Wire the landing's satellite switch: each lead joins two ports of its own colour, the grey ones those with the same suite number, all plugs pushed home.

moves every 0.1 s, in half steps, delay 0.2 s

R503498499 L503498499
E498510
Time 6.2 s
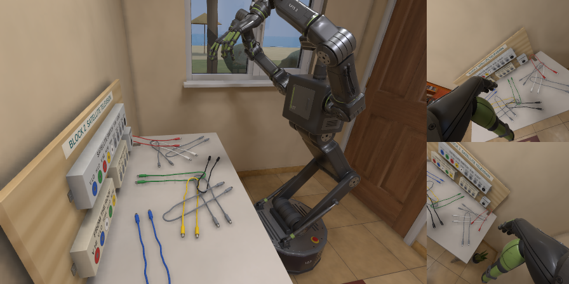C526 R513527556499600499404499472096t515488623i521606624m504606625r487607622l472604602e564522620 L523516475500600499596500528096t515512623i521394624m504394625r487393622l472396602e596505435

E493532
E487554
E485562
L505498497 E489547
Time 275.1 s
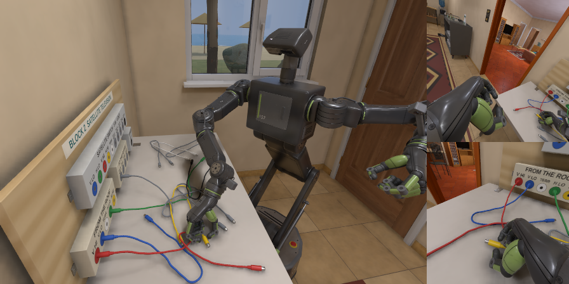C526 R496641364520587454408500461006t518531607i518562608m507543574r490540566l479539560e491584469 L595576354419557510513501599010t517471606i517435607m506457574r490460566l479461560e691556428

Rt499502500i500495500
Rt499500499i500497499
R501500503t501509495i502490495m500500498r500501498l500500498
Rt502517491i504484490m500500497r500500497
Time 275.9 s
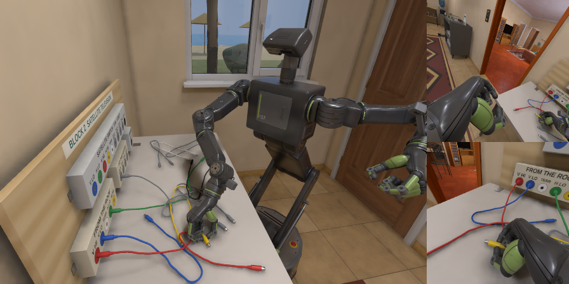C526 R496642364520587454408500460001t518534606i521556608m507543571r490540563l479539557e490584469 L595576354419557510513501599010t517471606i517435607m506457574r490460566l479461560e691556428

Rt501512493i501489493m500500497r500500497l500500498
R499496502t502515492i502486492m500500497l500500498
R498474504500502500500t502516491i500485490m500500497r500501497l500500498
R497450505501508498500i496487492m500500497l500501498
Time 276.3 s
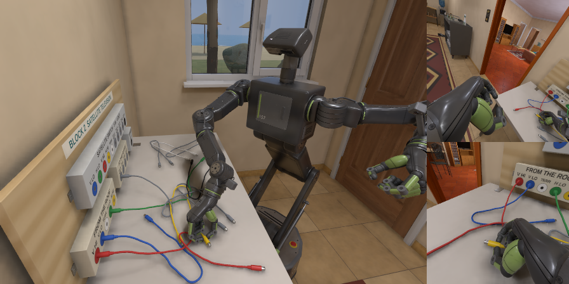C526 R495641364520587454408500460000t518534606i525556608m507543567r490540560l479540555e490584469 L595576354419557510513501599010t517471606i517435607m506457574r490460566l479461560e691556428

R493430517502522492500t502512494i500489494m500500497r500501497l500501498
R488422530503536486500t501509496i501492496m500501498l500501498
R485426540504542484500t501510495i499491495r499501499
R481434547503546481500t503512493i496491494m500502499l500501499
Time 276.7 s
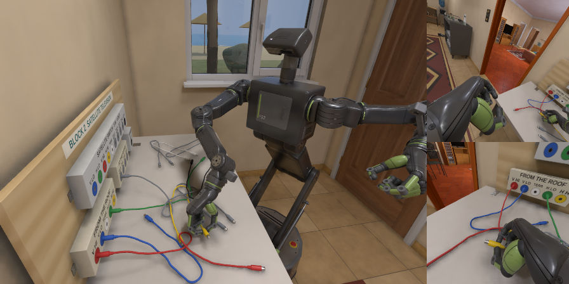C526 R494630366518586453404505471000t517534607i524555608m507543563r490541557l479541552e487577470 L595576353419557510513501599010t517471606i517435607m506457574r490460566l479461560e691556428

R476448557502548480500t503514492i501488492r499502499
R472462564500548479500t503516491i503486491
R470474572497548480500t503517490i503484490
R467484578497548480500t503519489i503483488
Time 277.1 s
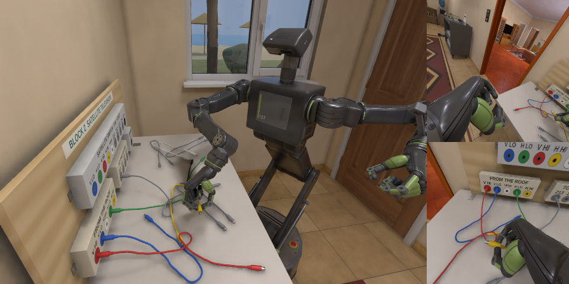C526 R490618377513585449402519506001t517535606i519556608m507545562r490542556l478542551e482572474 L595576354419557510513501599010t517471606i517435607m506457574r490460566l479461560e691556428

R465488581495548479500
R465490581494548481500
R465492581492548482500
R465492581491548484500e471522553
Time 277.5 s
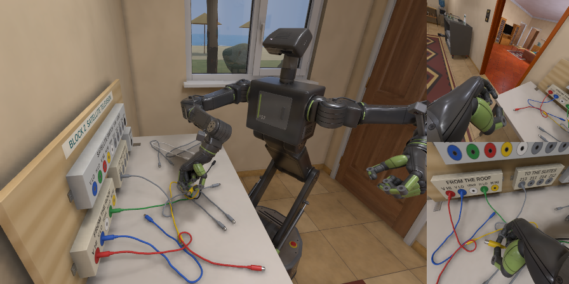C526 R481613395505581441417536542001t517535606i519556608m507546562r490543556l478542551e475573484 L595576354419557510513501599010t517471606i517435607m506457574r490460566l479461560e691556428

R467492578490546485500e473516554
R470492572489542487500e473496554
R475492559490534490500e478488545
R480494544492526493500t502514492i503486491e484488533
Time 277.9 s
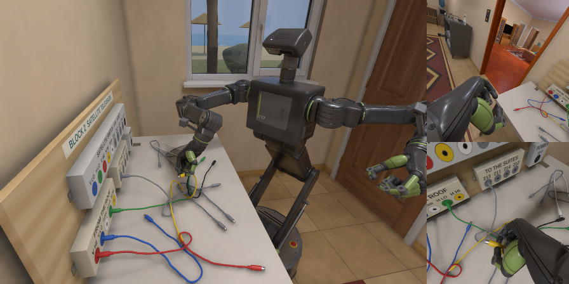C526 R474612410494576435437547562001t517535606i519556608m507546562r490543556l478542551e468575496 L595576354419557510513501599010t517471606i517435607m506457574r490460566l479461560e691556428

R489496524t501510495i502490494l500500499e492492519
R496498507499504497500t501508496i502491495e498494504
hold
Ri498492496
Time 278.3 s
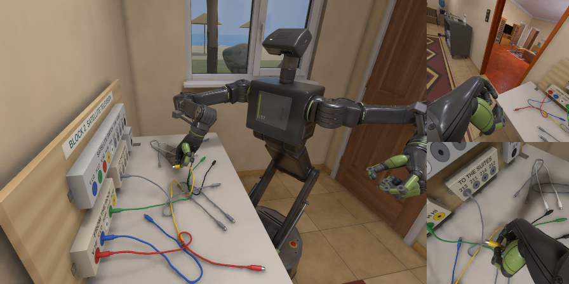C526 R471611418487573433449553568001t516535606i521556608m507546562r490543556l478542550e466573501 L595576354419557510513501599010t517471606i517435607m506457574r490460566l479461560e691556428

hold
B505502500
Ri502491495l501500501 B516507500
B530514500
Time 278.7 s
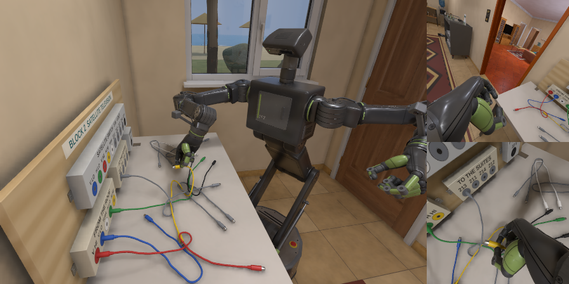C526 R471611417487573433450553568001t516534606i518556608m507546562r490543555l478542550e466573500 L595576354419557510513501599010t517471606i517435607m506457574r490460566l479461560e691556428

L492504489503500499500 B541519501
R495506488 B545520501
R498502495502500501500 B540518500
R502496508 B529513500
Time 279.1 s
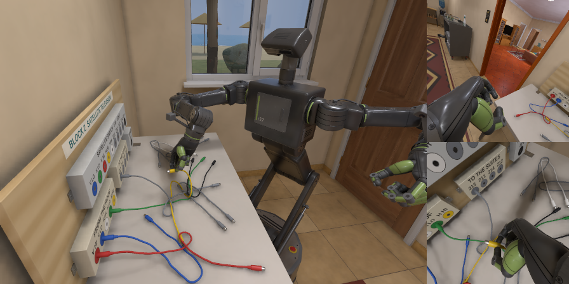C526 R465611403487573433450553568001t516534606i519556608m507546562r490543556l478542551e459573483 L589576339419557510513500599010t517471606i517435607m506457574r490460566l479461560e684556411

B514506500
hold
hold
hold
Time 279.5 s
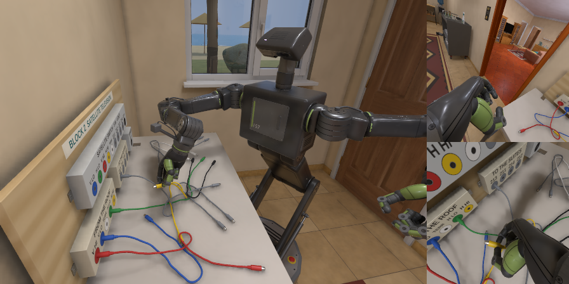C526 R460612391487574434450552569001t516534606i519556608m507546562r490543556l478542551e455573476 L584576327419557511513500599010t517471606i517435607m506457574r490460566l479461560e681556404

hold
R496504491
hold
Rt500509496i501491494
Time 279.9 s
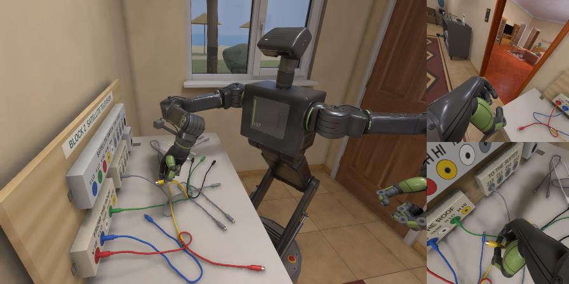C526 R461611393487574434450553569001t516534606i519556608m507546562r490543556l478542551e455573476 L585576329419557511513500599010t517471606i517435607m506457574r490460566l479461560e680556404

hold
hold
hold
R483506498500514500500
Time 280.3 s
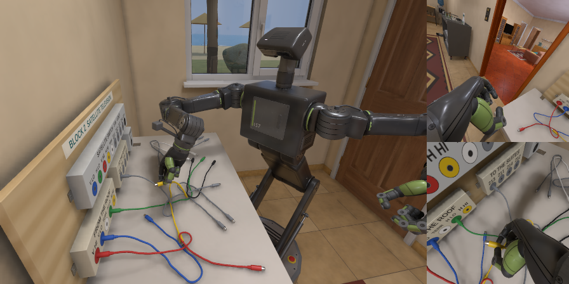C526 R460611393487574434450553569001t515534607i519556608m507546562r490543556l478542551e455573476 L585576329419557511513500599010t517471606i517435607m506457574r490460566l479461560e680556403

R463512493500530500500
R448518490500542500500
R439522487500548500500
R434526487499544502500
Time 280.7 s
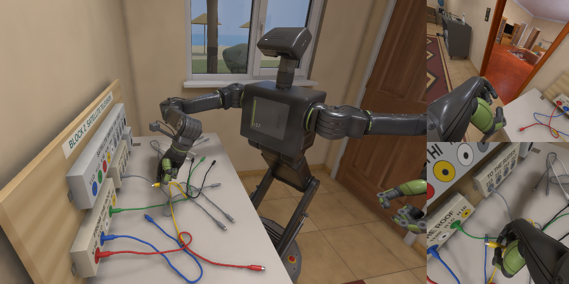C526 R455613391477574437461553575001t515534607i519556608m507546562r490543556l478542551e457574472 L585576329419557511513500599010t517471606i517435607m506457574r490460566l479461560e680556403

R433528488499536502500i502490493
R440530490497522501500t502511494i503488492
R448530492498510499500t502513493i503487491
R454530493500504500500t502515492i503485490
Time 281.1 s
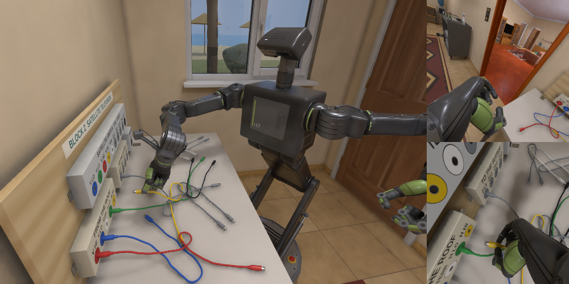C526 R440620389459574447485553584001t515534607i519556608m507546562r490543556l478542551e460576466 L585576329419557511513500599010t517471606i517435607m506457574r490460566l479461560e680556403

R460526494t502517491i503484489
R479514497t503518489i504482487
R495502502t502514492i502486490
Rt502509495i501490494
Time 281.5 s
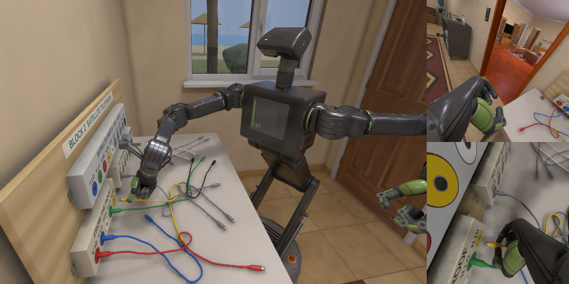C526 R430626387457574448488552584001t514535606i520555608m507546562r490543556l478542551e462577463 L585576329419557511513500599010t517471606i517435607m506457574r490460566l479461560e680556403

Rt502508497i501491495
Rt502508496
R499498502i502491494
hold
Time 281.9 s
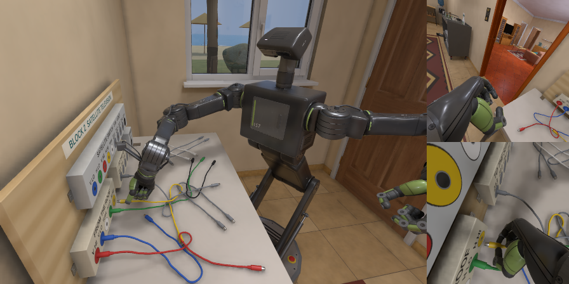C526 R430626387457574448488553584001t514534607i519556608m507546562r490543556l478542551e462577463 L585576329419557511513500599010t517471606i517435607m506457574r490460566l479461560e680556403

R496498503498506499500
R494496506496512498500
R492496507497514496500
R492498507497512496500
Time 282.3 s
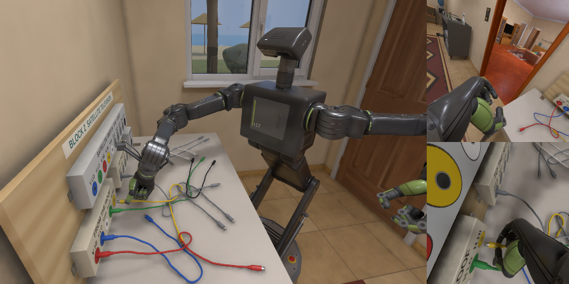C526 R429626387456574448491553584001t514534606i519556608m507546562r490543556l478542551e462577463 L585576329419557511513500599010t517471606i517435607m506457574r490460566l479461560e680556403

R492498502498508499500
R492498502
R491496500
R493494501
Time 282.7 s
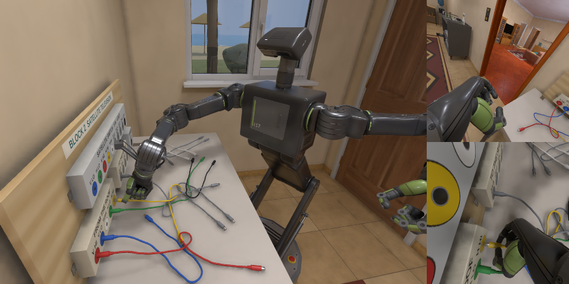C526 R427626388453574451498554584001t514534606i519556608m507546562r490543556l478542551e463577462 L585576329419557511513500599010t517471606i517435607m506457574r490460566l479461560e680556403

R493492501i502490494
R492490502t502510495i502488493
Rt503512494i503487492
R493494501t504514493i503485490
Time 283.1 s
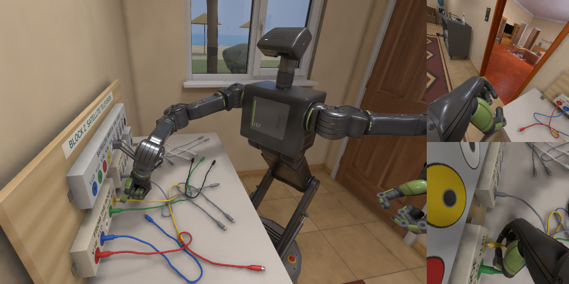C526 R427625387454574451498554584001t513535606i519556608m507546562r490543556l478542551e463577462 L585576329419557511513500599010t517471606i517435607m506457574r490460566l479461560e680556403

Rt506517491i501484490
Rt507518490i503483489
hold
R498496504t507518489i504482488
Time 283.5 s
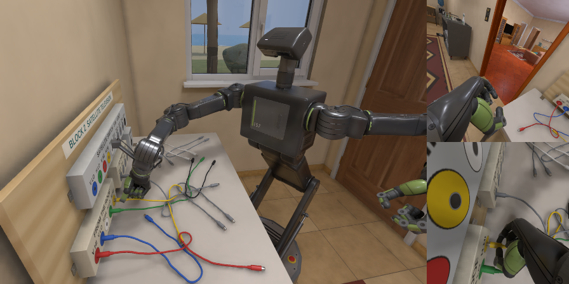C526 R426625387454574451498554584001t512535606i519556608m507546562r490543556l478542551e463576461 L585576329419557511513500599010t517471606i517435607m506457574r490460566l479461560e680556403

R503496504
R506496506
R511496506
Rt505514493i503486492
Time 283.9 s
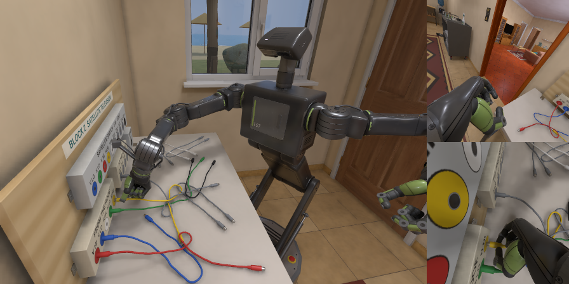C526 R427625387453574451498554584000t513535606i519556608m507546562r490543556l478542551e462576462 L585576329419557511513500599010t517471606i517435607m506457574r490460566l479461560e680556403

Rt504509496i502490495
R501500503i502491495
hold
hold
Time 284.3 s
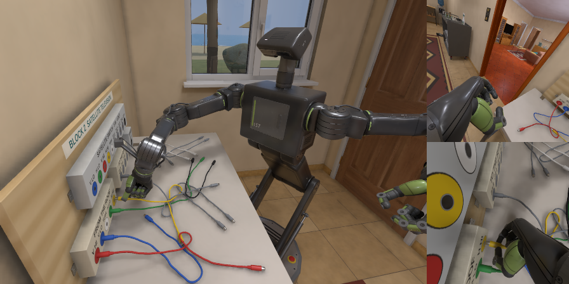C526 R428625388453574451498554584001t515535606i519556609m507546562r490543556l478542551e462577462 L585576329419557511513500599010t517471606i517435607m506457574r490460566l479461560e680556403

hold
R499500502500494500500
R499502502500488500500
R497504501500490500500
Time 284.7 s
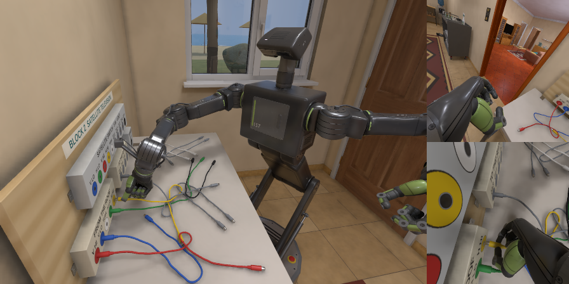C526 R428625388454574451497554584001t515535606i519556609m507546562r490543556l478542551e462577463 L585576329419557511513500599010t517471606i517435607m506457574r490460566l479461560e680556403

R495502502500494500500
R493498501
R493496501500498500500
R491496500
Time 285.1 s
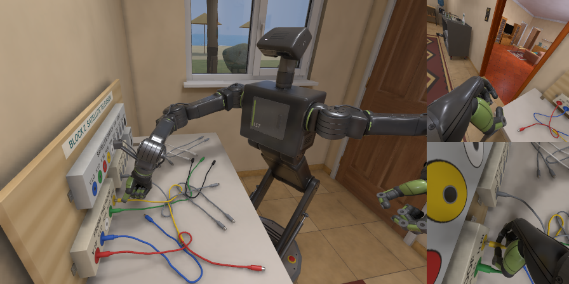C526 R427626387457574448492554584001t515535606i519556609m507546562r490543556l478542551e462577463 L585576329419557511513500599010t517471606i517435607m506457574r490460566l479461560e680556403

R490494501
Rt504511494i502489493
Rt504513493i502487492
R493498501t504514492i500485490
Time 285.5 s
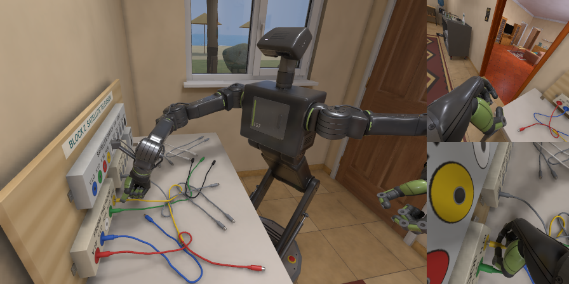C526 R426625387457574448491554584001t515535606i520556609m507546562r490543556l478542551e462576463 L585576329419557511513500599010t517471606i517435607m506457574r490460566l479461560e680556403

Rt504516491i497484489
Rt506518490i502482488
Ri503482487
hold
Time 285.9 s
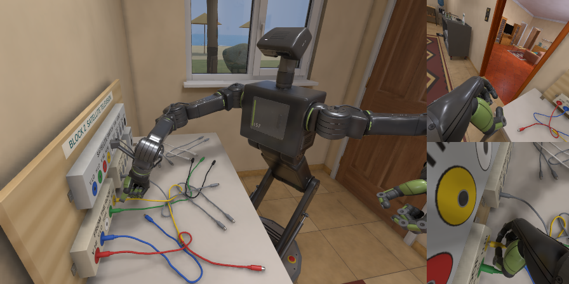C526 R426625387457574448491554584001t514535606i519556608m507546562r490543556l478542551e462576463 L585576329419557511513500599010t517471606i517435607m506457574r490460566l479461560e680556403

hold
R501498503
R504498505
R509500505t505516492i504484490
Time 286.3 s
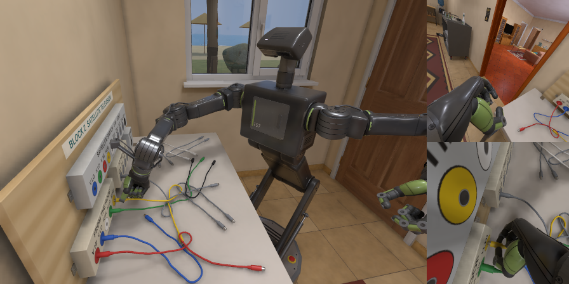C526 R426625387457574448491554584001t514535606i518556608m507546562r490543556l478542551e462576463 L585576329419557511513500599010t517471606i517435607m506457574r490460566l479461560e680556403

R511500504t504512494i502488493
R510498503t504509496i502490495
Rt503509496
hold
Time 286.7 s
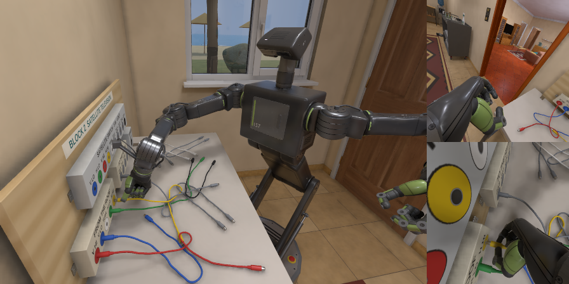C526 R428625387457574448491554584001t515535606i523556609m507546562r490543556l478542551e461577464 L585576329419557511513500599010t517471606i517435607m506457574r490460566l479461560e680556403

hold
L471506502499506497500
L441514500499512497500
L420520497500516496500
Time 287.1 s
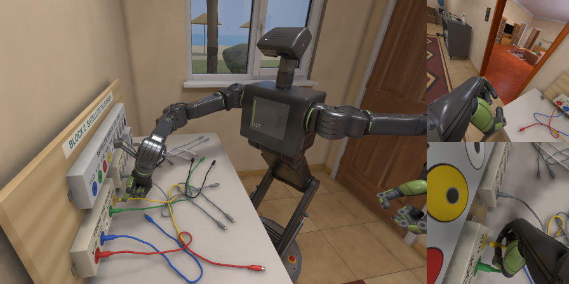C526 R428625387457574448491554584001t515535606i519557609m507546562r490543556l478542551e461577464 L584576329419557511513500599010t517471606i517435607m506457574r490460566l479461560e680556401

L411524497498518495500
L403526497498520495500
L401526498497520494500
L401526498497520494500
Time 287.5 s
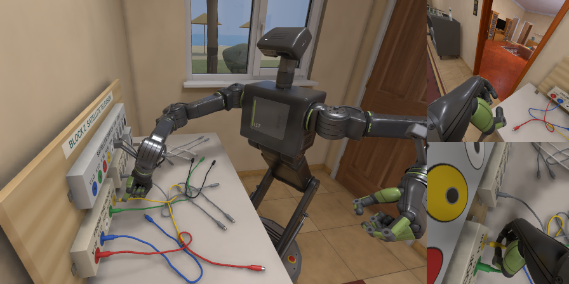C526 R428625387457574448491554584001t515535606i519557609m507546562r490543556l478542551e461577464 L566582328423560521526500596010t517471606i517435607m506457574r490460566l479461560e672555383

L400526500497520494500
L400526500497520494500
L401526498497520496500
L401526498497520496500
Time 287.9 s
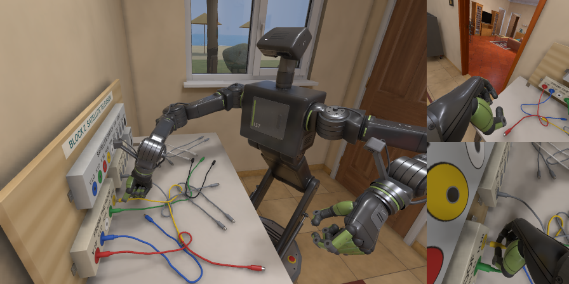C526 R428625387457574448491554584001t515535606i519557609m507546562r490543556l478542551e461577464 L544588328431564532542500591010t517471606i517435607m506457574r490460566l479461560e656562363

L401526498496520495500
L401526498494520494500e400528450
L401526498496520495500e398522458
L401526498496520495500
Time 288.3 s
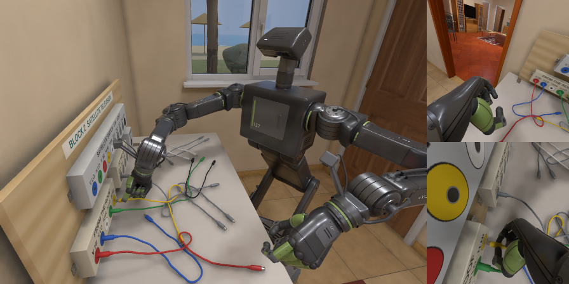C526 R428625387457574448491554584001t515535606i519557609m507546562r490543556l478542551e461576464 L522595327439568541556500583010t517471606i517435607m506457574r490460566l479461560e636570350

L401526498496520495500
L401524498496520495500
L401526498493520496500
L401526498493520496500
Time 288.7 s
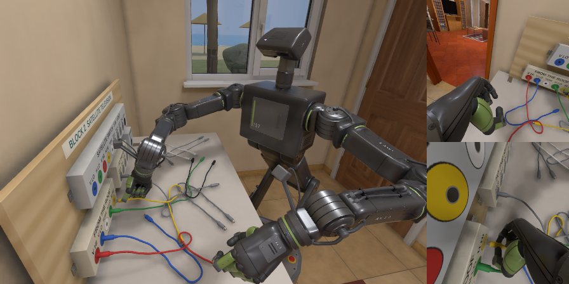C526 R428625387457574448491554584001t515535606i519557609m507546562r490543556l478542551e461577464 L500602327449571549569499573010t517471606i517435607m506457574r490460566l479461560e611575344

L402526496495520497500
L408524497495518497500
L419522499495516497500
L435516498495512497500
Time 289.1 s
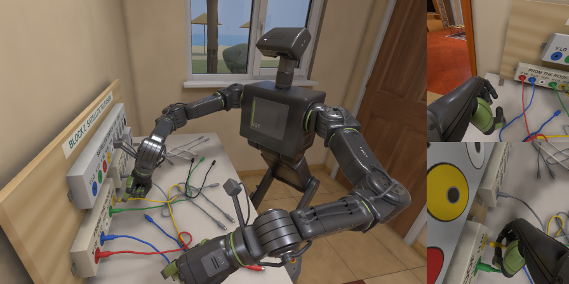C526 R428625387457574448491554584001t515535606i519557609m507546562r490543556l478542551e461577464 L478608326460574554580500560010t517471606i517435607m506457574r490460566l479461560e584579347

L448512499496510500500
L466506500497506501500
hold
L502498501
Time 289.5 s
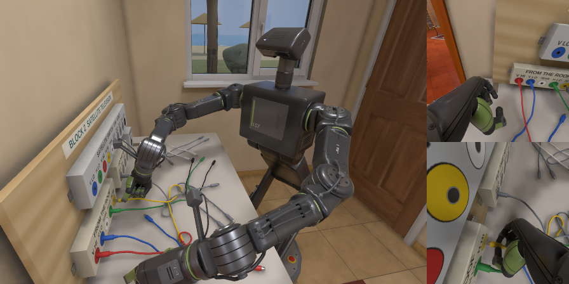C526 R428625387457574448491554584001t515535606i519557609m507546562r490543556l478542551e461577464 L464612326466576555585500552010t517471606i517435607m506457574r490460566l479461560e562576356

hold
hold
R501498503
hold
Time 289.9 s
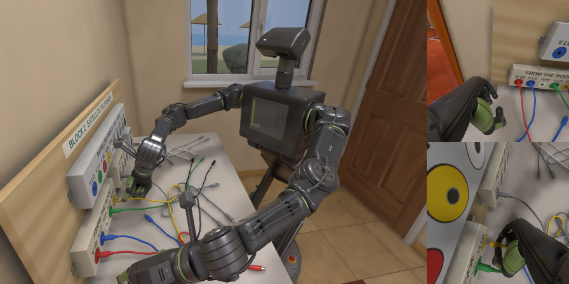C526 R428625387457574448491554584001t515535606i519557609m507546562r490543556l478542551e461577464 L464613325466576555585500552010t517471606i517435607m506457574r490460566l479461560e562576356

L504496505
hold
hold
hold
R499496502501502503500
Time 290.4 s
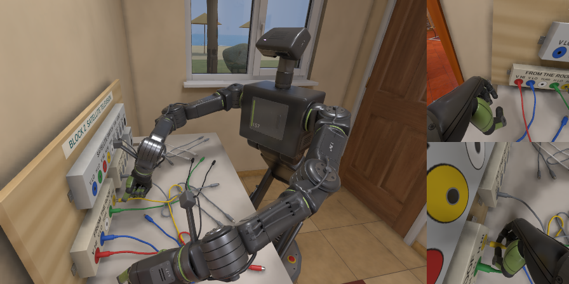C526 R428625387457574448491554584001t515535606i519557609m507546562r490543556l478542551e461577464 L464613325466576555585500552010t517471606i517435607m506457574r490460566l479461560e562576356

R499494502500502504500
R497494501
R495496502499500502500
R493498501
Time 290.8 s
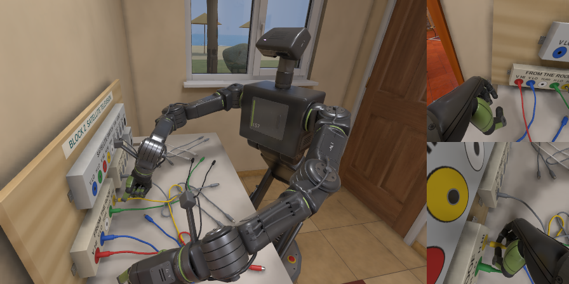C526 R427624387455573448491554584001t515535606i519557609m507546562r490543556l478542551e461576464 L464613325466576555585500552010t517471606i517435607m506457574r490460566l479461560e562576356

R493498501
R493498501
R493498501t504511495i502488493
Rt504513494i503487492
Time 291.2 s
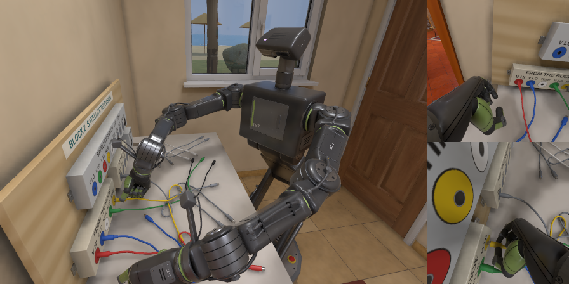C526 R426625387455573448491554584001t515535606i519557609m507546562r490543556l478542551e462576464 L464612325466576555585500552010t517471606i517435607m506457574r490460566l479461560e562576356

R495496502t505515492i503485490
Rt504516491i503484489
Rt505518490i504482488
Rt505522486i505479484m500499501
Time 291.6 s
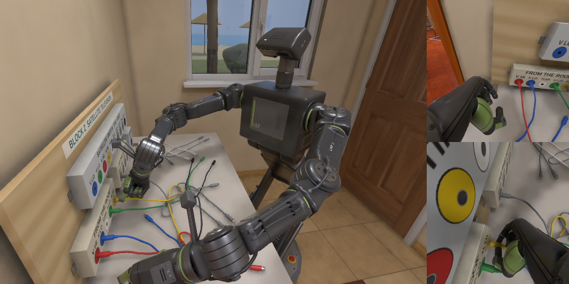C526 R426625387455573448491554584001t515535606i518557609m507546562r490543556l478542551e462576463 L464612325466576555585500552010t517471606i517435607m506457574r490460566l479461560e562576356

R495498502500498500500t507530478i507472475
R492498502500496500500t508531476i508471473
R488498500
R485496499
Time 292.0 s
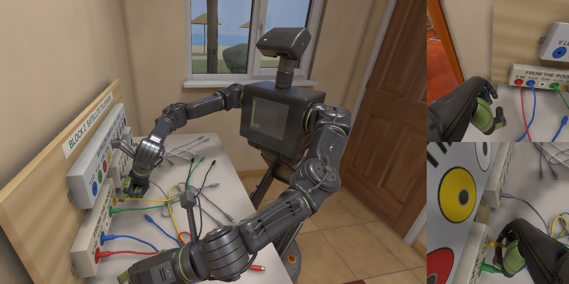C526 R425624387456573447489554584000t514537606i518558609m507545563r490543556l478542551e462576463 L464612325466576555585500552010t517471606i517435607m506457574r490460566l479461560e562576356

R483496498
R479496497
R478494499 L500498504
R477494501
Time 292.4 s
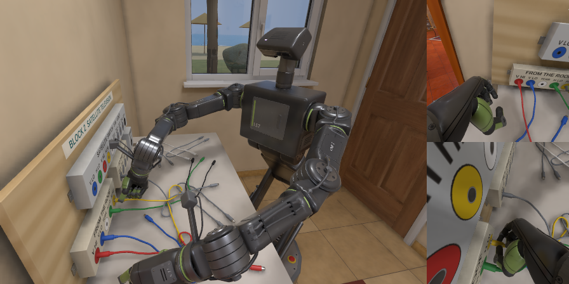C526 R424625386457573447489554584000t514539604i518560608m507545563r490543556l478542551e462576462 L464612325466576555585500552010t517471606i517435607m506457574r490460566l479461560e562576356

hold
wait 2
R492496502t508524482i508469477r500500501l500500501
R499498502500500500500t506512494i504481489m500499505r500499502l500500503
R501498503t504497501i501497498m499501507r500499505l500499505
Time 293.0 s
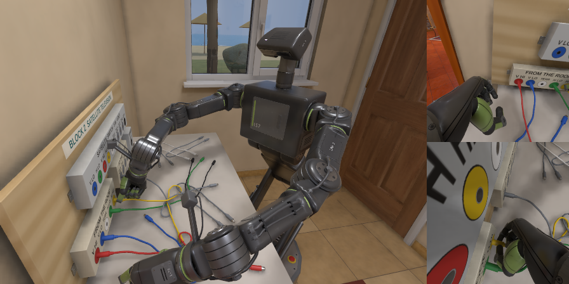C526 R424624385456573448489554584000t514540604i518561608m507545563r490543556l478542551e463576462 L464612325466576555585500552010t517471606i517435607m506457574r490460566l479461560e562576356

R501494503t503490502i499504500m499501508r500498505l501498504
R510478503t503489502i499506500m500500506l500499503
R527460505t502490502i499506500m500500502r500500502l500500503
R549454511t501497500m500500502r500500502l500500502
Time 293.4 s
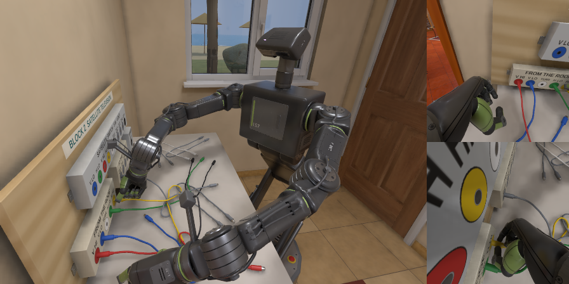C526 R424623386457573448489554584008t517532606i518564608m506545571r490541561l478540556e462575462 L463613325466576555585500552010t517471606i517435607m506457574r490460566l479461560e562576356

R567458514500498500500t500501499i500500499m500500502r500500502
R576464507504486500500t499502499i500499500m500500501r500500502l501500501
R576470498511474501500i500498500m500499501r500500502l501500501
R567480486514462503500e505472487
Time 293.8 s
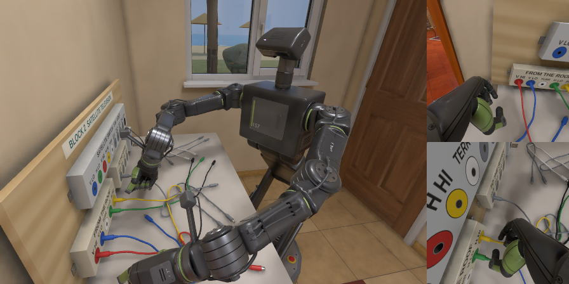C526 R438614387459574446485553584011t518529606i517566608m506544574r490541564l478540558e460572465 L464612325466576555585500552010t517471606i517435607m506457574r490460566l479461560e563576356

R555486478516452504500t499493500i499506500l500499501
R546490475515450506500t498483506i498518507r500499501
R542494473514450508500t498480513i498521515
R539494476513450509500t499481516i499515514r500499501l501499501
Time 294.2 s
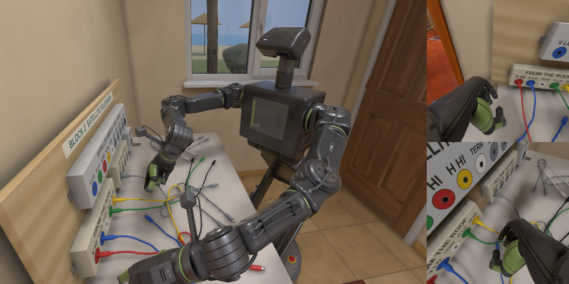C526 R451611383475579444456542579020t517523608i516572610m506543574r490541565l478540559e461567462 L464612325466576555585500552010t517471606i517435607m506457574r490460566l479461560e563576356

R539492474512450511500t499489511i499508508
R538492473511450513500l501500500
R538494473511450513500i500502501
R538492473508450514500
